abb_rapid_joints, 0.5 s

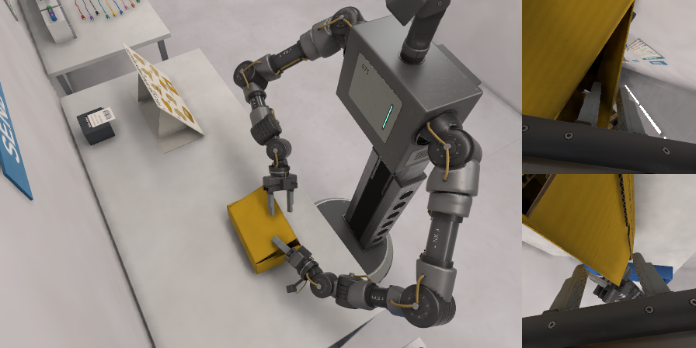R joints 53 24 -88 112 -29 -34 42, 429 59 135, 25 71 -66, -94 1 -35, 62. L joints 45 49 -100 91 19 28 -18, 483 152 117, 34 -93 -14, 37 0 93, 22. Torso joints 902. Base. Camera 722 588 1289, -21 -50 -84, -92 38 0
T_ROB_R: MoveAbsJ [53.4,24.2,-88.4,111.5,-29.2,-34.1,42.1], vmax, fine, tool0;
T_ROB_R: g_MoveTo 62.0;
T_ROB_L: MoveAbsJ [44.7,49.2,-99.7,91.1,19.0,28.1,-17.6], vmax, fine, tool0;
T_ROB_L: g_MoveTo 22.0;
Set_torso [901.6];
Set_base [0.0,0.0,0.0];

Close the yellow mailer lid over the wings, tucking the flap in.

T_ROB_R: MoveAbsJ [53.1,24.1,-88.5,111.3,-29.0,-34.0,41.8], vmax, fine, tool0;
T_ROB_R: g_MoveTo 61.9;
T_ROB_L: MoveAbsJ [45.8,54.4,-100.8,88.8,19.2,34.4,-13.3], vmax, fine, tool0;
T_ROB_L: g_MoveTo 21.9;
Set_base [0.1,0.0,0.0];
